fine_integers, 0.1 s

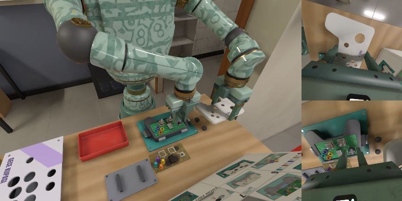R 419 47 881, 0 0 -100, 0 100 0, 28. L 467 201 915, 0 0 -100, 100 0 0, 79. Base. Camera 730 -198 1302, -71 28 -65, 39 92 -2
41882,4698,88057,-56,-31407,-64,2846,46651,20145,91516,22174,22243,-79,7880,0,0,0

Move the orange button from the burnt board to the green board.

43049,3319,90210,-64,-31405,-62,2846,46642,20138,91538,22157,22242,-58,6881,-4,-4,-2
